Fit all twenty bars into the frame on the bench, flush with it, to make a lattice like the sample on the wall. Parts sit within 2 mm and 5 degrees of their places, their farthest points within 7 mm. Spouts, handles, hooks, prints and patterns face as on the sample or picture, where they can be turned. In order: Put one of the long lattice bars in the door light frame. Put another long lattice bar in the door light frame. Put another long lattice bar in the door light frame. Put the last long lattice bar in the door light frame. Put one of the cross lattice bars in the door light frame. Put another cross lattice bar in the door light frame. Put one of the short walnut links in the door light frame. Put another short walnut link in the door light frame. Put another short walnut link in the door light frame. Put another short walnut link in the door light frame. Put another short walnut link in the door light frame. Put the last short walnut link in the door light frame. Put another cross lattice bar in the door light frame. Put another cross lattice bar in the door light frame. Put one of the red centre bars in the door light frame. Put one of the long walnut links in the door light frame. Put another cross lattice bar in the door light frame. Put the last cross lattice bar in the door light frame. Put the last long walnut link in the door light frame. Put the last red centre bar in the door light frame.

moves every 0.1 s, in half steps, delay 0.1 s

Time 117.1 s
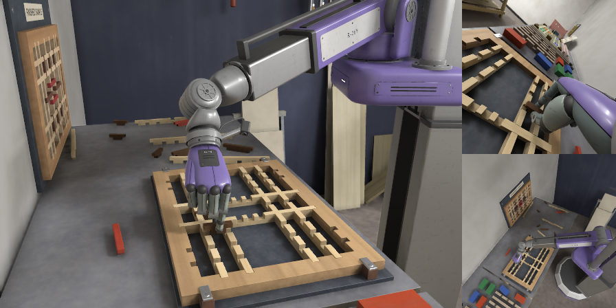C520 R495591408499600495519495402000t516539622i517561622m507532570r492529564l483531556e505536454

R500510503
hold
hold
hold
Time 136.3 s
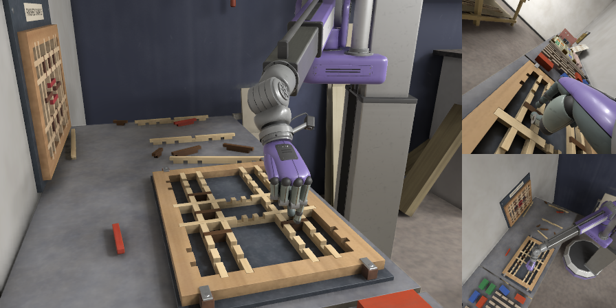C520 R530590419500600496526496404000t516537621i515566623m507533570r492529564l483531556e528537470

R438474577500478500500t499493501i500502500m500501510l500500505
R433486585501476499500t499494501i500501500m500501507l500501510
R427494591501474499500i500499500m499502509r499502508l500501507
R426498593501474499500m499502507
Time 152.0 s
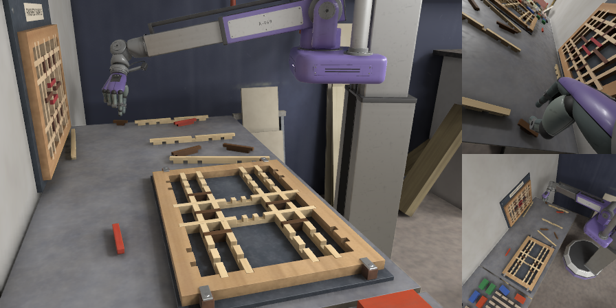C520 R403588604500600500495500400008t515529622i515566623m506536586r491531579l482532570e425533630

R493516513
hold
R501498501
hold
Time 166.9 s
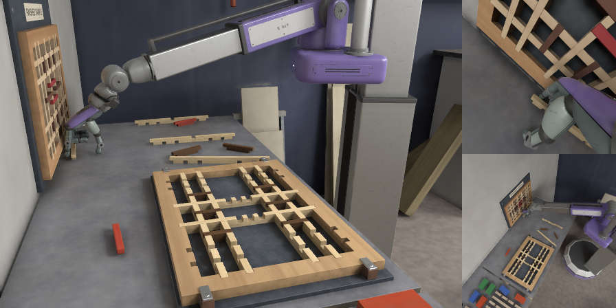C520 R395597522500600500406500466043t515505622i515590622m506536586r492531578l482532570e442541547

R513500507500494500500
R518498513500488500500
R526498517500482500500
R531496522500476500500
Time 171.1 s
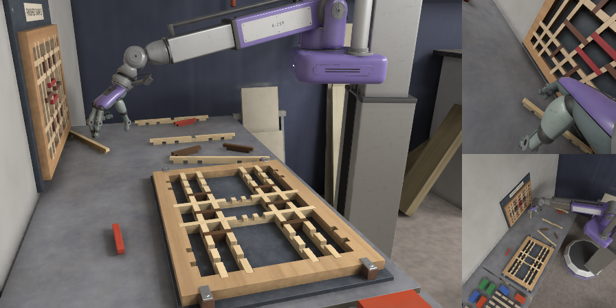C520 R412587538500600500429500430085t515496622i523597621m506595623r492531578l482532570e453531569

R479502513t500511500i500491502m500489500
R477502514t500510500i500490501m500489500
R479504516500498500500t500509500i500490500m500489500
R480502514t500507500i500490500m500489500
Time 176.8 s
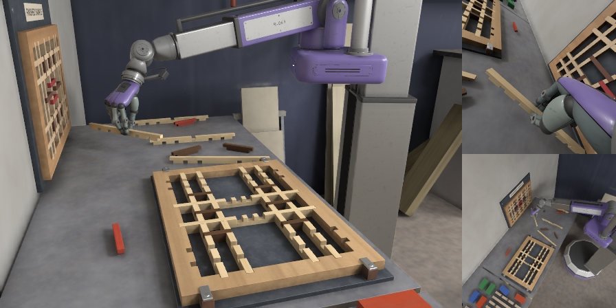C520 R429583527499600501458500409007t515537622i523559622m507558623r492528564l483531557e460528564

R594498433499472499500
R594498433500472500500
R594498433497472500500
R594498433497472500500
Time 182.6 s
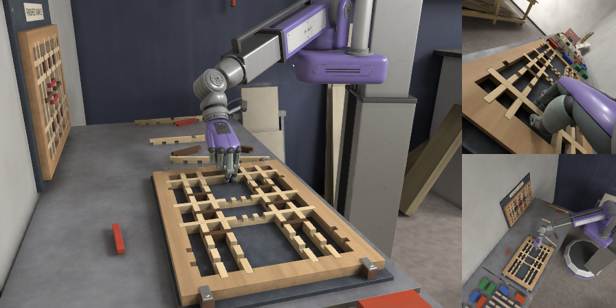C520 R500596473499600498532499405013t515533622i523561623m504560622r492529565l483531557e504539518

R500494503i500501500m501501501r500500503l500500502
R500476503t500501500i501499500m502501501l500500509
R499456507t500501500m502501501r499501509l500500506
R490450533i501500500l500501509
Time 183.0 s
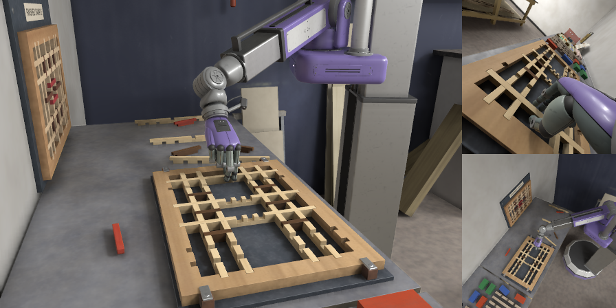C520 R500593473499600498532499405017t515531622i523563623m505562622r492529568l482531561e504538518

R481458562t500499500i500502500m501503500r500501505
R470474588t500498500i500503500r500501503l500501506
R465484601r500501503l500501502
R464494608i500501500m500501500l500501502
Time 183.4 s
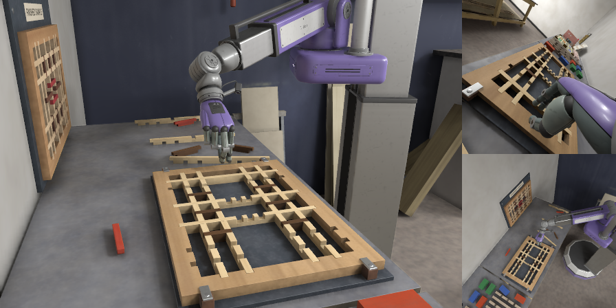C520 R496586485499600498532498405020t515530622i524565623m506565623r492530576l482531569e502531528

R464496608l500501502
R464500608
R464500608
R463500609503498500500
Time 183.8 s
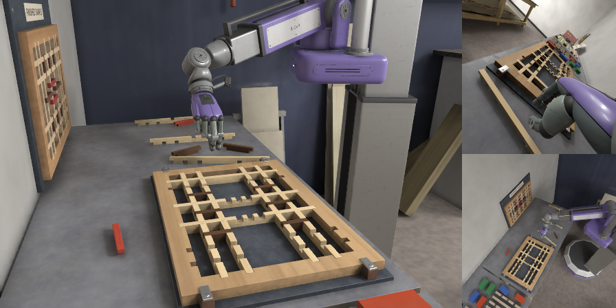C520 R489586506499600497532498405021t515529622i524566623m506566623r491531578l482532570e497530546

R463498609
R464500608
R464500608
R464500608
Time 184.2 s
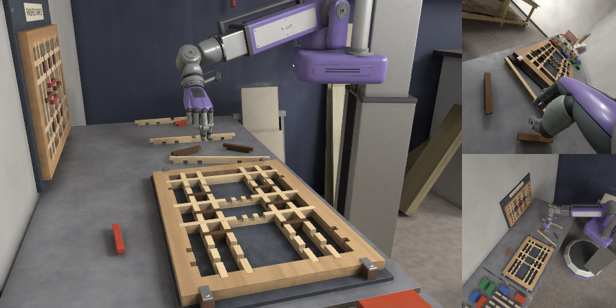C520 R482585528499600498533498405021t515529622i524566623m506566623r491531578l482532570e492529564

R463500609
R463500609
R463500609
R464498608504498499500
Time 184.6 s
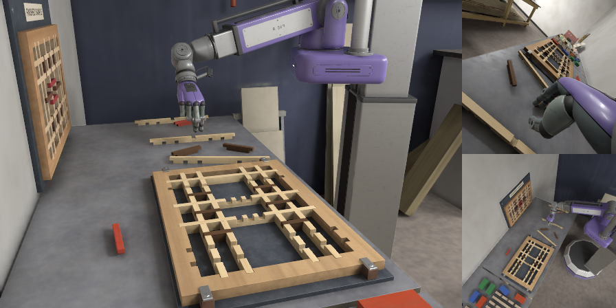C520 R475585549499600498533498405021t515529622i524566623m506566623r491531578l482532570e487529582

R463500609
R463500609
R463500609
R464498608
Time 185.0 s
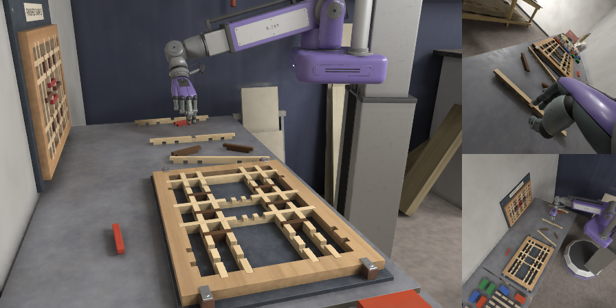C520 R468585570500600499533499406021t515529622i524566623m506566623r491531578l482532570e480529598

R463500609
R463502609
R463502609
R464504608
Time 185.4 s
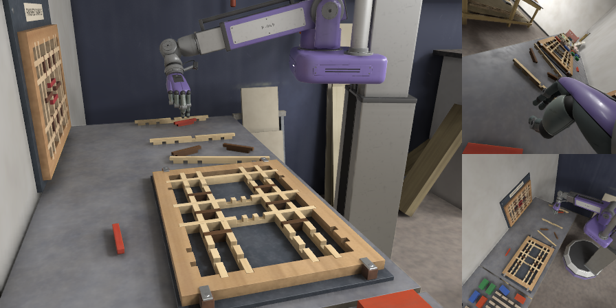C520 R461586591500600499533499406021t515529622i524566623m506566623r491531578l482532570e474529615

R464508608
R468512595503498500500
R472516579
R481522554
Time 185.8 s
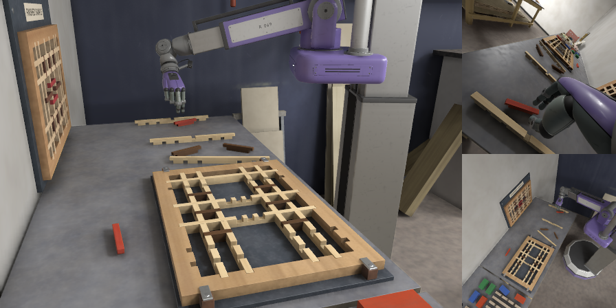C520 R455587609500600499534499406021t515529622i524566623m506566623r491531578l482532570e467531632

R488526533
R497518514
hold
hold
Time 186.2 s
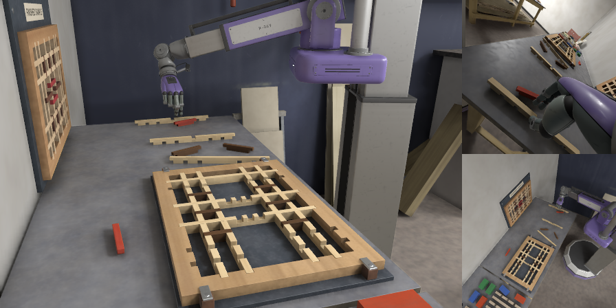C520 R452592617500600500534500406021t515529622i524566623m506566623r491531578l482532570e464535638

R500498500
hold
R500506500
R500520500
R501528501t500503500i500495499m500497500
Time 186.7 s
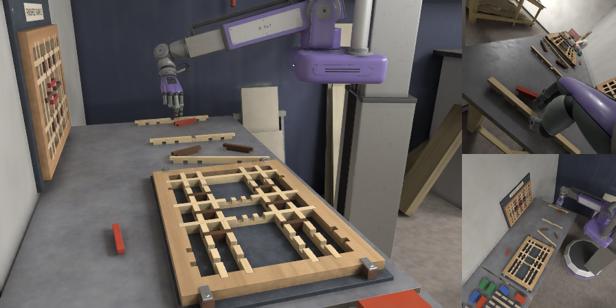C520 R452592617500600500534500406021t515529622i524566623m506566623r491531578l482532570e464535638

R501524501t500505500i500494499m500496500
R501514501m500496500
Rt500504500m500496500
Rt500504500i500499500m500496500
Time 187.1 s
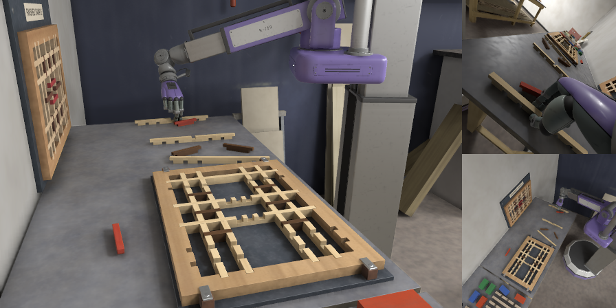C520 R452597617500600500534500406012t515534622i524560622m506562623r491531578l482532570e463539638

Rt500499500m500496500
Ri500503501m500495500
Rt500504498i500501500m500499499
Rt501511497i499498500m500499499r500499497l501499498
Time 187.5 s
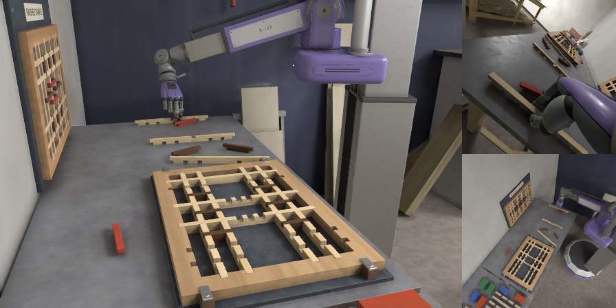C520 R452597617500600500534500406012t515533622i524562623m506558623r491531578l482532570e463539638

Rt501514495i499495499m500497498r500499496l502499496
Rt501510497m500495498r500499496
Rt500509497i499494499m500493497r500499496l502500496
Rr500499496l501499496
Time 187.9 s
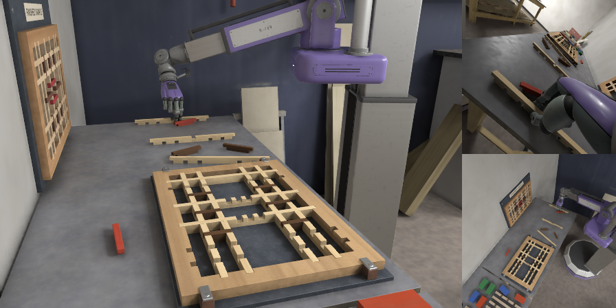C520 R452597617500600500534500406008t516537621i523561623m506559623r492530575l483531566e463539638

Ri500496499r500499496l501499496
Rr500499496l501499496
Rr500499496l501500496
Rr500499496
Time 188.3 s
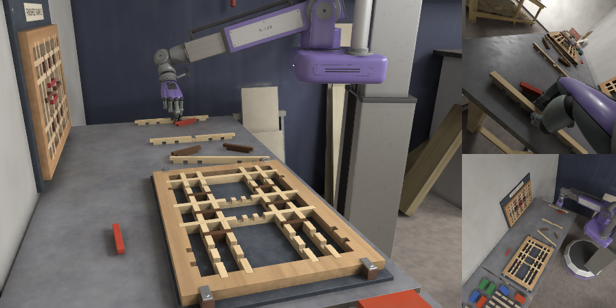C520 R452597617500600500534500406008t515537621i524560622m507559623r492529570l484530561e463539638

R503498500r500499496l500500498
hold
R503500500r500500497l500501499
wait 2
R501476501t501512496i499496499m499493497r500501498
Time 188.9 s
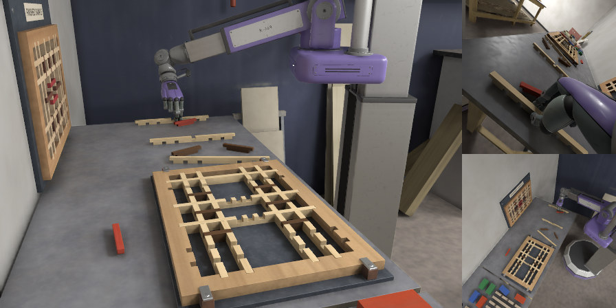C520 R452597617500600500534500406008t515537622i524560622m507559623r492528566l483531557e463539638

R503454497t502516494i499494499m499491496
R508436480i499493498r500501498
R518438456t502517494i499492498m499490496r500500497
R526450428
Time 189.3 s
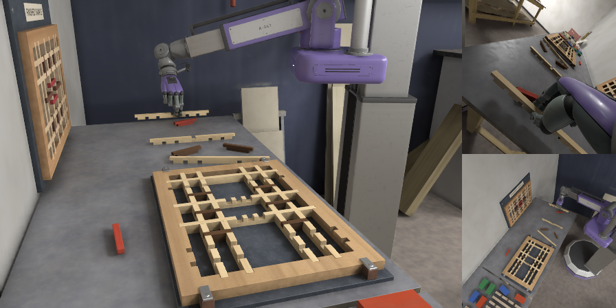C520 R453590615500600500534500406007t516537621i524560622m507559623r492529565l483531557e464533637

R535468405499500499500m499489495
R539486395t501516493
R540494394497502500500
R539498395
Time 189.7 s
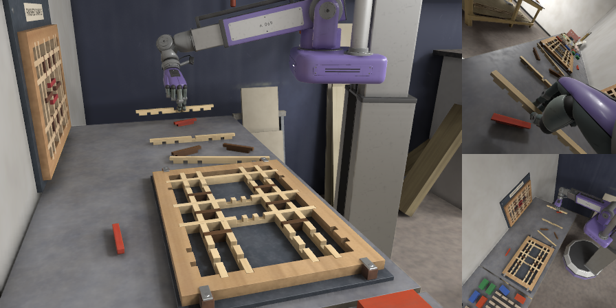C520 R459583598500600500534500406007t516537622i524560622m506558623r492528564l483531557e470527623

R539498392
R539500392497500500500
R540500394496500499500
R539500395
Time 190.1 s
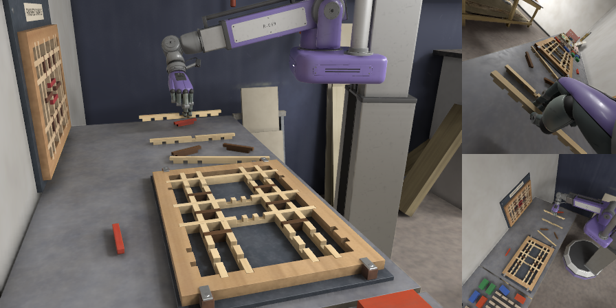C520 R466583577500600500533500406007t516537622i524560622m506558623r492528564l483531557e478527605

R539498392
R537498394
R539498392496500501500
R539500392
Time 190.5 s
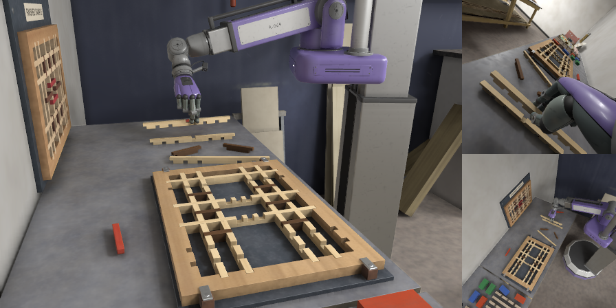C520 R473583555500600499533499406007t516537622i524560622m506558623r492528564l483531557e484527588

R539500395
R539498395497502500500
R537498394
R537498391496500499500
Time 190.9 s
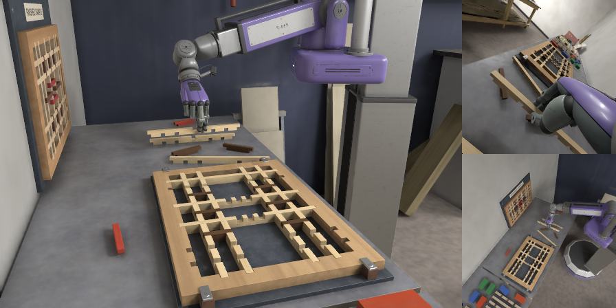C520 R481583534500600498533498406007t516537622i524560622m506558623r492528564l483531557e490527571

R537498394
R537498394
R539498392496502501500
R537500394
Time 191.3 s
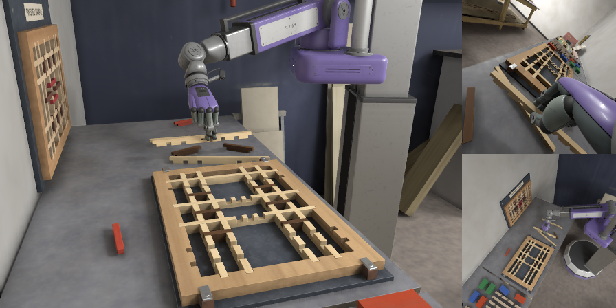C520 R488583512501600497533497406007t516537622i524560622m506558623r492528564l483531557e495527554

R537500394
R537500394
R537500391497500500500
R537502391
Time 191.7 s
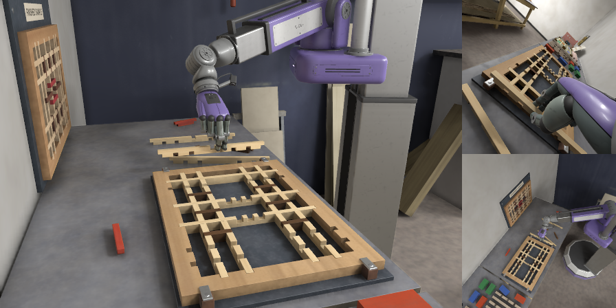C520 R496583491500600496533497406007t516537622i524560622m506558623r492528564l483531557e500528536

R537504394496500499500
R533508406
R526514422
R517524452
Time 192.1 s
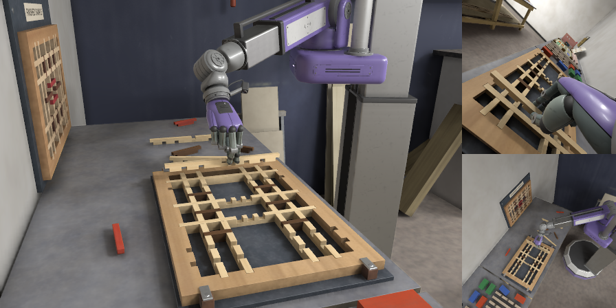C520 R503584470501600495533495406007t516537622i524560622m506558623r492528564l483531557e505529517

R507528479
R501520496
hold
hold
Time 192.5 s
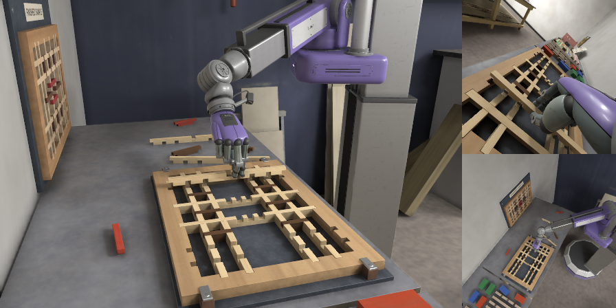C520 R505589463501600495533495406007t516537622i524560622m506558623r492528564l483531557e506534511

hold
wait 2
R497498503
hold
hold
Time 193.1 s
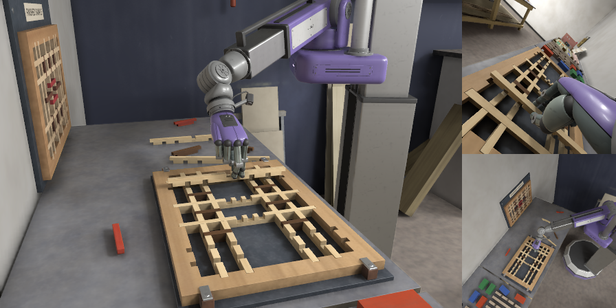C520 R505589463501600495533495406007t516537622i524560622m506558623r492528564l483531557e506534511

hold
R501502501501498501500
R501506501503498503500
R501508501503498503500
R500508503
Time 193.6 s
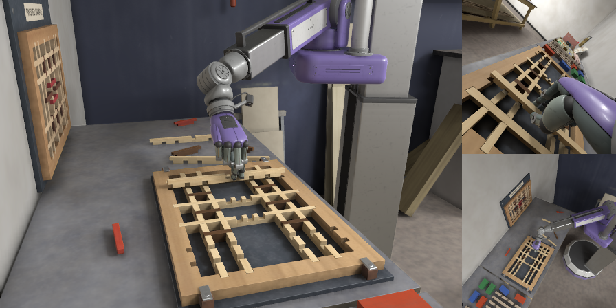C520 R505590464499600496534496406007t516537622i524560622m506558623r492528564l483531557e506534511

R500508503
R500508503
hold
hold
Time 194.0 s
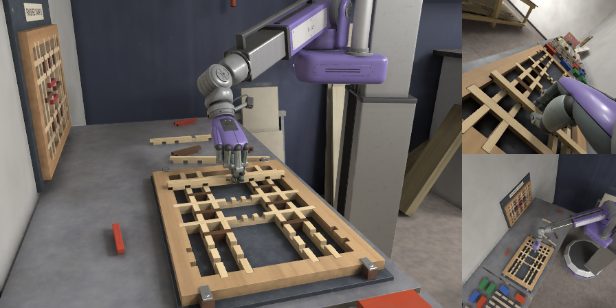C520 R505591464499600496534497406007t516537622i524560622m506558623r492528564l483531557e506536511

hold
R501506501t501520491i498491497m499488494r499501499
R501510501t503529485i498486495m499483491
R500512503t503530484
R500508503
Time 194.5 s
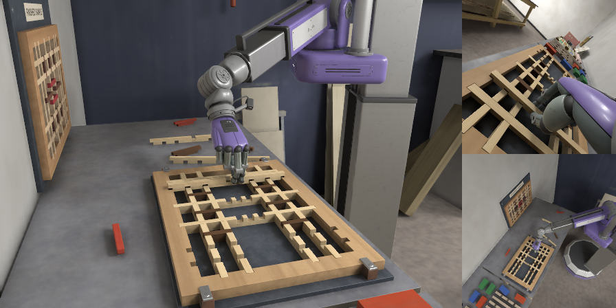C520 R505592464499600496534497406006t515537622i523559622m505558622r492529564l483531557e506537511

R500508500
R501508499
R500508500
R499512501
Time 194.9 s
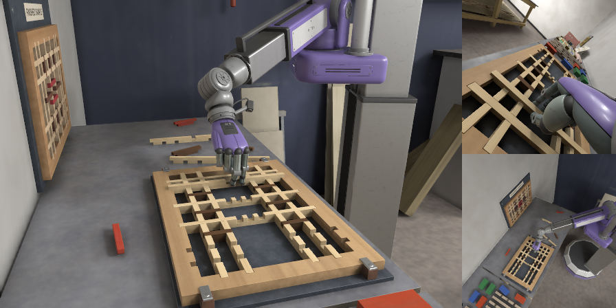C520 R505593464499600496534497406006t515537622i524559622m503557622r492529564l483531557e506538511

R499518501
R499524501
R500516503
hold
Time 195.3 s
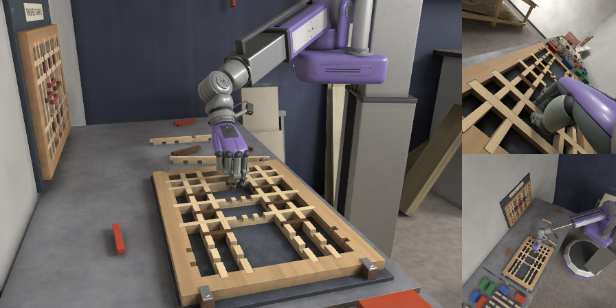C520 R505595464499600496534496406006t515537622i524559622m503557622r492529564l483531557e506539510

Rt504530483i497485495m502485492
hold
hold
R499506501t502516493i498493498m503491496r500500499
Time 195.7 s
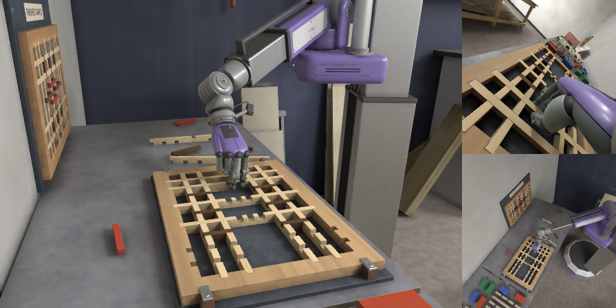C520 R505596464499600496534496406006t515538621i525559622m501557622r492529564l483531557e506540510

R499500501t500500501i499500500m501500500r500500499l500500499
R499498501t500499500i500501500m501500500r499500500l499500500
R500496503i501500500r499500500l500500501
Rm500500499r500501500l501500501
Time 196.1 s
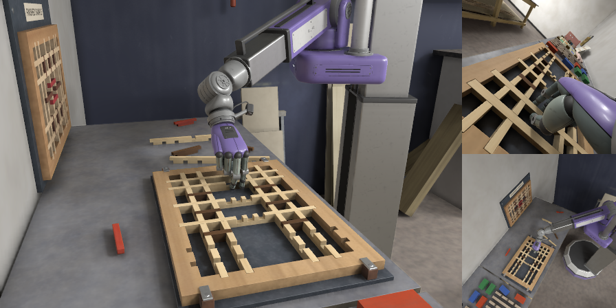C520 R505595464499600496534497406010t515535622i524561622m502559622r492529564l482531556e506539510

Rt500501500i500500499m500501500r501500500l501500500
Rt500499500i500502500m500502500
R500494503t500498500m500502500
R500474503i500501500
R497456509t500497500i499501500m501501500r499500503l500500502
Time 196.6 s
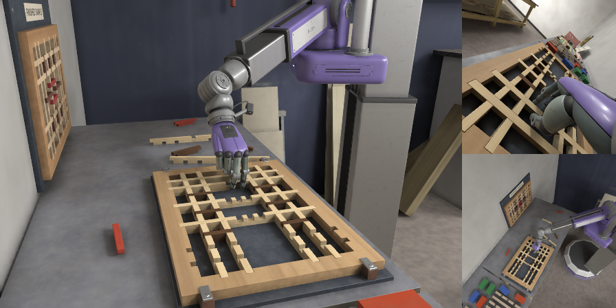C520 R505595464499600496534497406013t515534622i525563622m501561622r492529565l483531556e506539511

R489452537500498500500i499502500m502501500r499501507l500500508
R478462571500496500500t500497500i499504500m503503500r499501505l500500510
R470476599501492499500t500497500m503504500l500500505
R466488609501492499500r500501503l500500505
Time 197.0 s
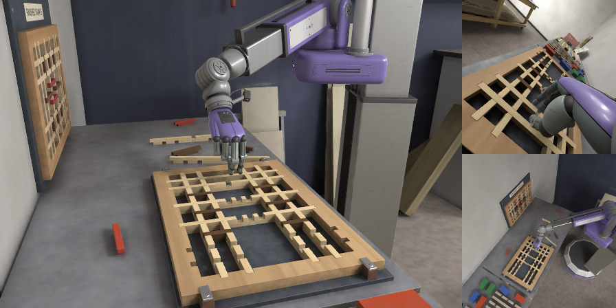C520 R502587470499600496535497406018t515531622i524565622m503563622r492530571l482531563e505532517

R464496613503492500500i500499500m502502500r500501503l500500505
R464498616503492500500r500501503
R464498616503492500500r500501503l500501502
R464500616503492500500l500501502
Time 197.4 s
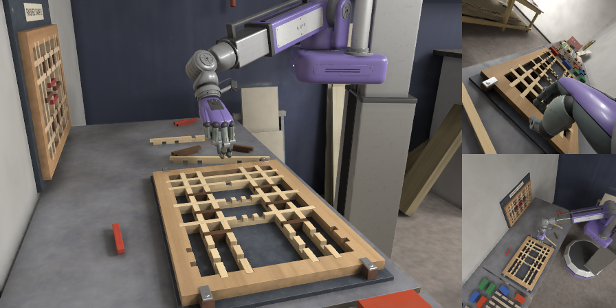C520 R496586492500600497540497408022t515529622i524566622m506566622r492531575l482531568e499530535

R463500615501490501500r500500502
R463500615503490500500l500501502
R463500618503490500500
R464500616503492500500
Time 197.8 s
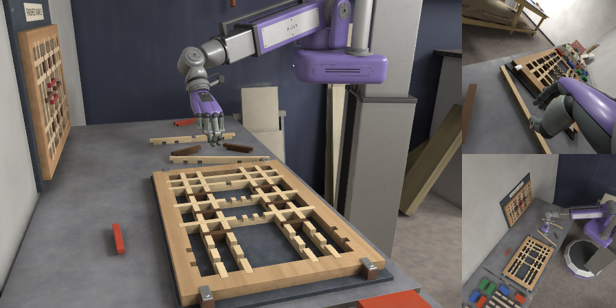C520 R490585512499600497545497411022t515529622i524566622m506566622r492531578l482531569e493530554

R464500616503492500500
R464500613503492500500
R463500615503492500500
R464500616503492500500
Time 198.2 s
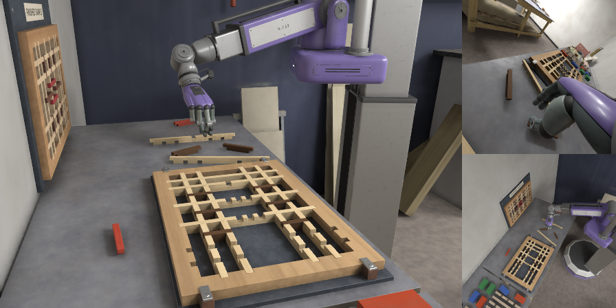C520 R482585537500600497550498414022t515529622i524566622m506566622r492531578l481532570e487530572

R464500616503490500500
R464500616503490500500
R463500615503492500500
R463500618503492500500
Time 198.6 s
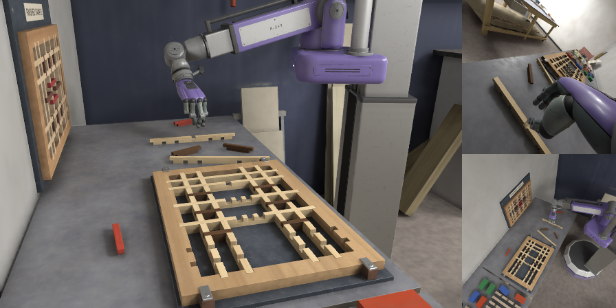C520 R475585560500600498555498417022t515529622i524566622m506566622r492531578l481532570e480529589

R463502615503492500500
R463502615503490500500
R463504615503490500500
R464508613503492500500
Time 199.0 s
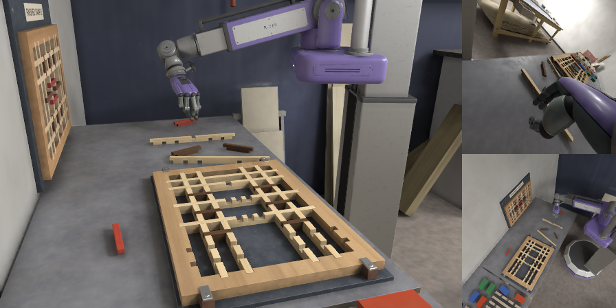C520 R468586583500600498560498420022t515529622i524566622m506566622r492531578l481532570e472530607

R468512603503492500500
R474516586503494500500
R481524560504496501500
R488528535
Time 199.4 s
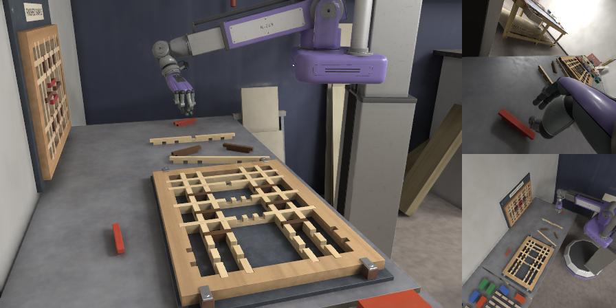C520 R462588603500600499564499423022t515529622i524566622m506566622r492531578l481532570e465532622

R496520516503498500500
hold
hold
hold
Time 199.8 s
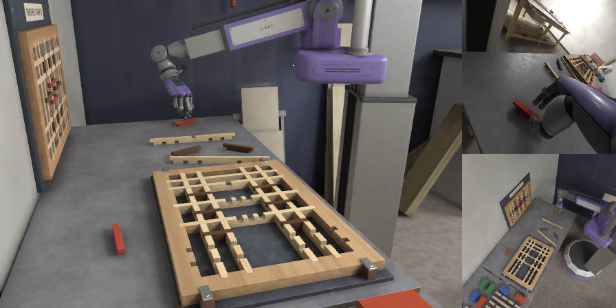C520 R460592607500600500565500424022t515529622i524566622m506566622r492531578l481532570e463535625

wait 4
R501514501
R501526501t500501500i500502500m500499500
R501528501t500504501i500499501m500496501
R501520501t500504500
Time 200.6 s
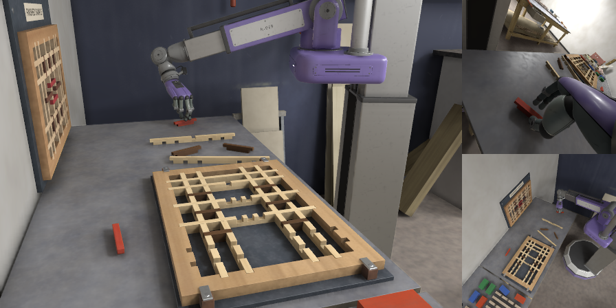C520 R460594607500600500565500424022t515529622i524566622m506566622r492531578l481532570e463537625

Rt500504500i500497500m500495500
Rt500505500i500495499m500494500
Ri500494499m500494500
Rt500504500i500497500m500494500
